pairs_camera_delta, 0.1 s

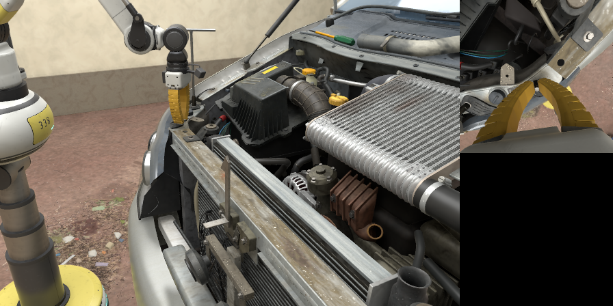R -156 -101 1245, 0 90 43, -28 41 -87, 8. Camera 1480, 0 -90 -43

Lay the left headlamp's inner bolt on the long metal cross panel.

position x=+1 y=+0 z=+0 rotation rx=+0.0 ry=+0.0 rz=+0.0 grip=-2
